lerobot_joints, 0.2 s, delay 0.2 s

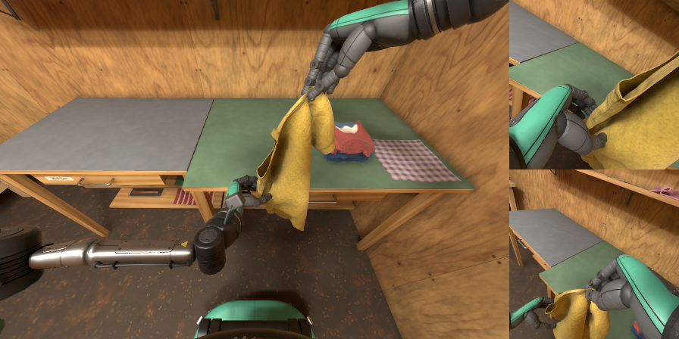R joints 94 65 -55 123 95 -68 45, 437 -100 1171, -3 41 -91, 91 39 15, 0, tips 17 41 124, 21 53 127, 3 47 125, -12 47 122, -28 49 109. L joints 53 45 -90 133 -23 -72 158, 422 -21 905, 48 -76 -44, -85 -53 1, 40, tips 15 -19 124, 21 -74 126, 4 -74 125, -13 -74 122, -27 -77 109. Torso joints 244. Base. Head 0 40. Camera 139 0 1295, 68 0 -74, 0 -100 0
{"right_j1.pos": 94.1, "right_j2.pos": 64.6, "right_j3.pos": -55.4, "right_j4.pos": 122.8, "right_j5.pos": 95.0, "right_j6.pos": -68.1, "right_j7.pos": 44.5, "right_grip.pos": 0, "right_thumb_x.pos": 16.5, "right_thumb_y.pos": 41.5, "right_thumb_z.pos": 124.5, "right_index_x.pos": 21.5, "right_index_y.pos": 53.3, "right_index_z.pos": 126.5, "right_middle_x.pos": 2.9, "right_middle_y.pos": 47.1, "right_middle_z.pos": 124.9, "right_ring_x.pos": -12.4, "right_ring_y.pos": 46.9, "right_ring_z.pos": 122.0, "right_little_x.pos": -27.9, "right_little_y.pos": 48.6, "right_little_z.pos": 109.4, "left_j1.pos": 52.8, "left_j2.pos": 44.6, "left_j3.pos": -89.6, "left_j4.pos": 133.4, "left_j5.pos": -22.6, "left_j6.pos": -72.0, "left_j7.pos": 157.8, "left_grip.pos": 41, "left_thumb_x.pos": 15.2, "left_thumb_y.pos": -19.4, "left_thumb_z.pos": 124.2, "left_index_x.pos": 20.9, "left_index_y.pos": -74.0, "left_index_z.pos": 125.6, "left_middle_x.pos": 4.0, "left_middle_y.pos": -74.4, "left_middle_z.pos": 125.2, "left_ring_x.pos": -12.5, "left_ring_y.pos": -74.4, "left_ring_z.pos": 122.0, "left_little_x.pos": -27.3, "left_little_y.pos": -77.0, "left_little_z.pos": 109.4, "t1.pos": 243.8, "forward.pos": 0.0, "left.pos": 0.0, "turn_left.pos": 0.0, "pan.pos": 0.0, "tilt.pos": 40.2}

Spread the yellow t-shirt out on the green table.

{"right_j1.pos": 94.2, "right_j2.pos": 64.6, "right_j3.pos": -55.4, "right_j4.pos": 122.8, "right_j5.pos": 95.1, "right_j6.pos": -68.2, "right_j7.pos": 44.5, "right_grip.pos": 0, "right_thumb_x.pos": 19.3, "right_thumb_y.pos": 72.0, "right_thumb_z.pos": 108.6, "right_index_x.pos": 18.9, "right_index_y.pos": 30.9, "right_index_z.pos": 116.4, "right_middle_x.pos": 4.8, "right_middle_y.pos": 39.2, "right_middle_z.pos": 120.4, "right_ring_x.pos": -12.4, "right_ring_y.pos": 46.8, "right_ring_z.pos": 122.0, "right_little_x.pos": -27.8, "right_little_y.pos": 48.6, "right_little_z.pos": 109.4, "left_j1.pos": 51.2, "left_j2.pos": 43.3, "left_j3.pos": -88.0, "left_j4.pos": 132.0, "left_j5.pos": -22.7, "left_j6.pos": -71.4, "left_j7.pos": 156.7, "left_grip.pos": 41, "left_thumb_x.pos": 15.5, "left_thumb_y.pos": -19.7, "left_thumb_z.pos": 124.4, "left_index_x.pos": 20.9, "left_index_y.pos": -74.2, "left_index_z.pos": 125.6, "left_middle_x.pos": 4.0, "left_middle_y.pos": -74.4, "left_middle_z.pos": 125.2, "left_ring_x.pos": -12.6, "left_ring_y.pos": -74.3, "left_ring_z.pos": 122.0, "left_little_x.pos": -27.3, "left_little_y.pos": -77.4, "left_little_z.pos": 109.4, "t1.pos": 243.2, "forward.pos": -0.1, "left.pos": 0.0, "turn_left.pos": 0.0, "pan.pos": 0.1, "tilt.pos": 40.2}
